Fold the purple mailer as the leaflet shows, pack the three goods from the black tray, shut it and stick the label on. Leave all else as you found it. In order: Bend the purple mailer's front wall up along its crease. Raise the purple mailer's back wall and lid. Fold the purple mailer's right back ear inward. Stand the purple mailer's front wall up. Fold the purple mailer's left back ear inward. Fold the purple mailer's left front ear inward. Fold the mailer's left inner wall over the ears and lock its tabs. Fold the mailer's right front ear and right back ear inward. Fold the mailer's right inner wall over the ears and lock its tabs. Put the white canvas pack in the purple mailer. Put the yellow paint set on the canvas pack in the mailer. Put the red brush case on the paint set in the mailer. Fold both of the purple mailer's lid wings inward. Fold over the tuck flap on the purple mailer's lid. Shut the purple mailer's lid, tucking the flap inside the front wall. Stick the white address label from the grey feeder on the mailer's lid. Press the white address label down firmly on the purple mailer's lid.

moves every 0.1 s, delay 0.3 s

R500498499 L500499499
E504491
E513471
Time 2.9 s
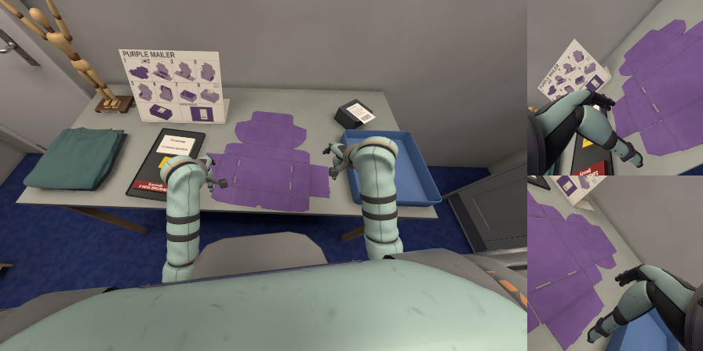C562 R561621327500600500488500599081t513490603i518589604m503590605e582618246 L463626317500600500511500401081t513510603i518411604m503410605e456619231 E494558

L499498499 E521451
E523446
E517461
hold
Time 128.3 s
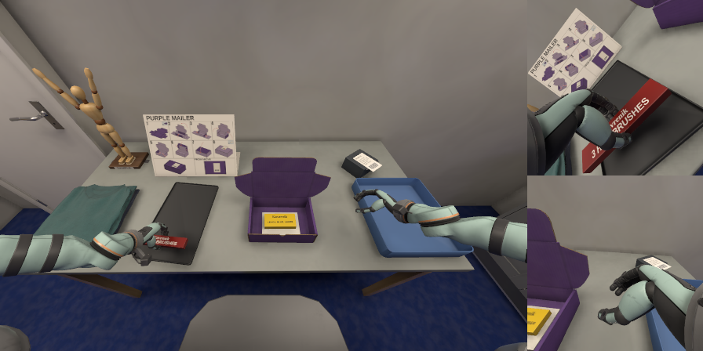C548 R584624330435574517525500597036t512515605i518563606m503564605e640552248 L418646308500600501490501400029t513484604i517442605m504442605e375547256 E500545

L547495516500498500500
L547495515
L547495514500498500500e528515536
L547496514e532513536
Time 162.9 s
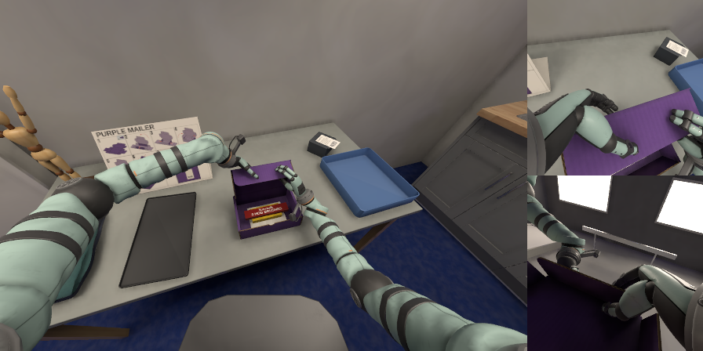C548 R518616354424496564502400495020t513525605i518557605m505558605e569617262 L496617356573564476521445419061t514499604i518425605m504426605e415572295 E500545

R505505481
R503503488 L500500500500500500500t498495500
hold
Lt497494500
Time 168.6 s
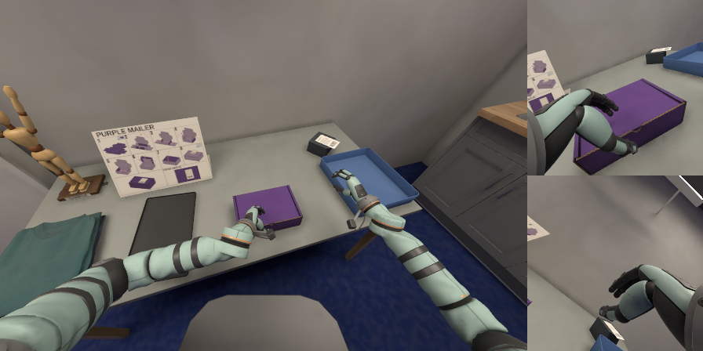C548 R569620351462558572485419557026t513520605i518558605m504559605e612608238 L505636322547586519525507404060t513497605i518425606m503425606e419607269 E500545

L499498499
hold
hold
hold
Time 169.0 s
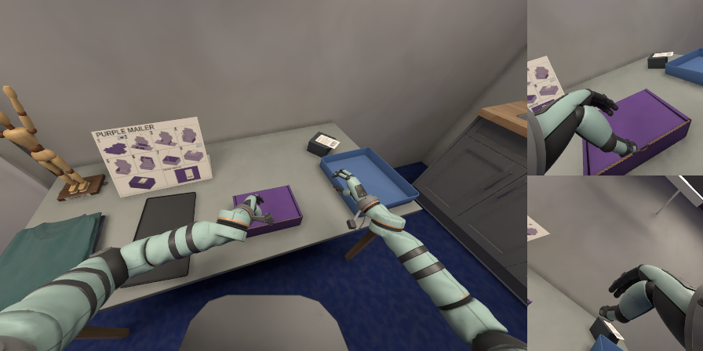C548 R569620351462558572485419557026t513520605i518558605m504559605e612608237 L504629325548586517525506403060t513497605i518424605m503425606e419605271 E500545

hold
hold
L499498499
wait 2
L499499499
B500497505
B500490514
B500483525
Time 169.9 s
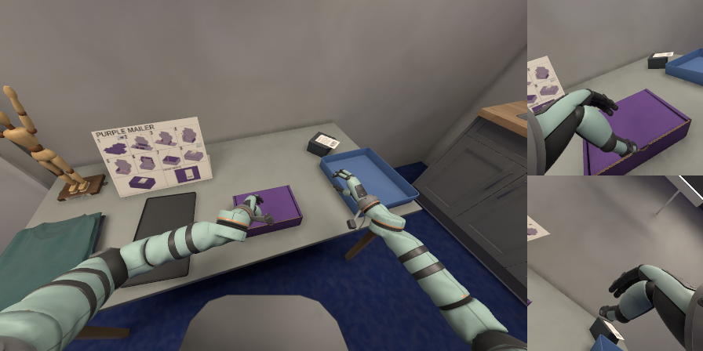C548 R569620351462558572485419557026t513520605i518558605m504559605e612608237 L504629325548586517525506403060t513497605i518424605m503425606e419605272 E500545

B501476535
B502469545
B502463554
B502458561
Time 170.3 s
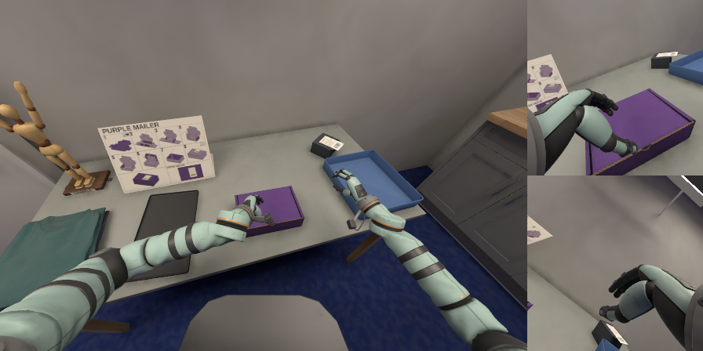C548 R570620351463558572485419557026t513520605i518558605m504559605e615608239 L504629325548586517525506403060t513497605i518424605m503425606e421605270 E500545

B503454567
B504452571
B504450574
B504448577
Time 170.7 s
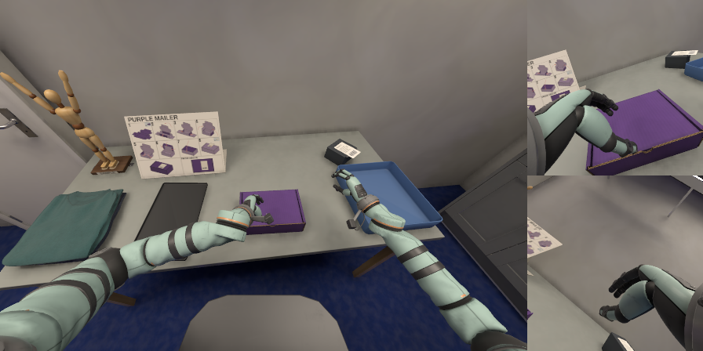C548 R569620351462558572485419557026t513520605i518558605m504559605e613609238 L504629325548586517525506403060t513497605i518424605m503425606e419605272 E500545

B504447577
B504448575
B504451572
B503454568
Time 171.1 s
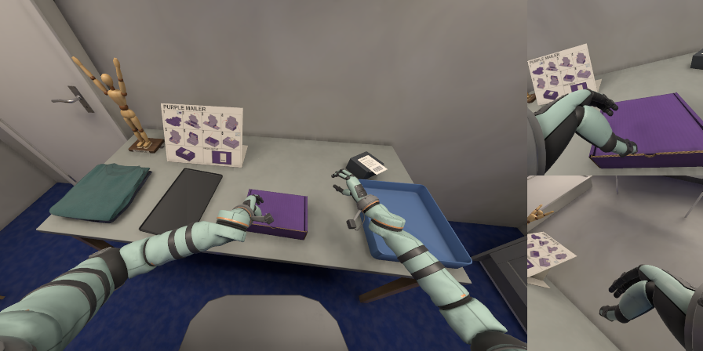C548 R569620351462558572485419557026t513520605i518558605m504559605e612609238 L504629325548586517525506403060t513497605i518424605m503425606e419605272 E500545

B502458562
B502464554
B502469546
B501475537
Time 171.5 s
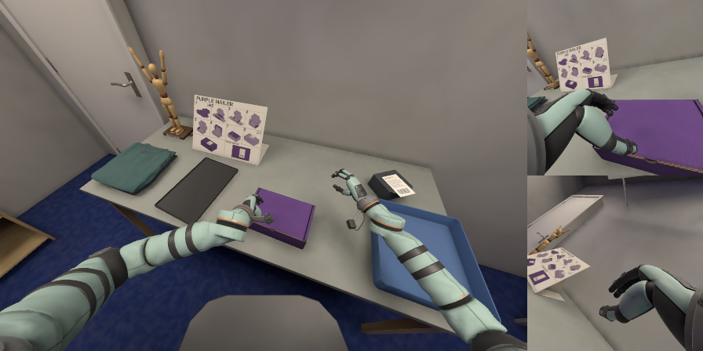C548 R569620351462558572485419557026t513520605i518558605m504559605e613608240 L503629325547586517525506403060t513497605i518424605m503425606e419605270 E500545

B501482526
B501489515
B500495506
hold
